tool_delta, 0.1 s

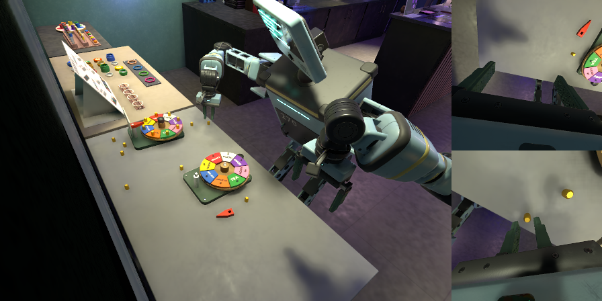R -53 694 1057, 0 100 0, -99 0 17, 26. L 243 475 409, 0 100 0, -58 0 82, 110. Base. Camera 740, 3 65 76, 100 -5 0

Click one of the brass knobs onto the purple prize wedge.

R501501503500500500500 L500500500 B500500500
